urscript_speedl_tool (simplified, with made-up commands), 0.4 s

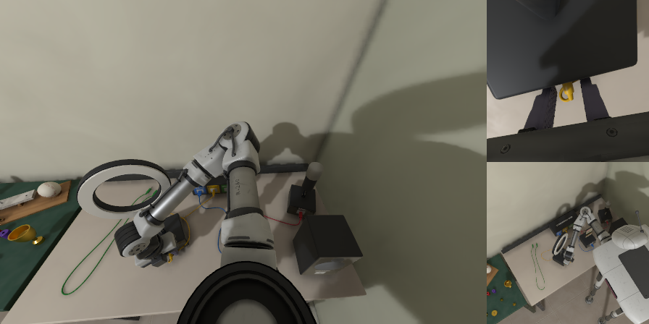R -262 642 184, 7 99 11, 87 -11 48, 30. Base. Camera 686, 0 70 72, 100 0 0

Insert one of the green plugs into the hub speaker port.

speedl(in_tool([-0.028, 0.028, -0.056, -0.01, 0.00, 0.00]), a=5)
rq_move(186)
set_base([0.000, 0.000, 0.000])
